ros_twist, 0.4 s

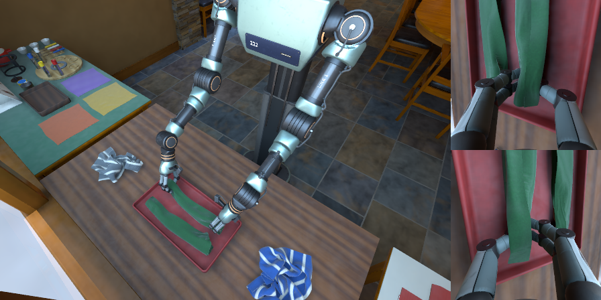R 633 -141 815, 41 29 -87, 91 -1 42, 2, tips 0 -9 144, 12 10 146, -12 10 146. L 637 132 816, 41 -29 -87, -90 1 -43, 6, tips 0 11 145, 12 -12 146, -12 -12 146. Base. Camera 870 360 1724, -49 -38 -78, -61 79 0

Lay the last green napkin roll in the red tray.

right_twist: {linear: {x: -0.001, y: 0.000, z: 0.002}, angular: {x: 0.00, y: 0.06, z: 0.00}}
right_gripper: {position: 0.023}
right_thumb: {thumb_x: 0.000, thumb_y: -0.030, thumb_z: 0.004}
right_index: {index_x: 0.000, index_y: 0.027, index_z: 0.002}
right_middle: {middle_x: 0.000, middle_y: 0.026, middle_z: 0.004}
left_twist: {linear: {x: -0.003, y: 0.000, z: 0.004}, angular: {x: 0.00, y: 0.08, z: 0.00}}
left_gripper: {position: 0.024}
left_thumb: {thumb_x: 0.000, thumb_y: 0.028, thumb_z: 0.003}
left_index: {index_x: 0.000, index_y: -0.025, index_z: 0.002}
left_middle: {middle_x: 0.000, middle_y: -0.022, middle_z: 0.002}
cmd_vel: {linear: {x: 0.000, y: 0.000}, angular: {z: 0.000}}
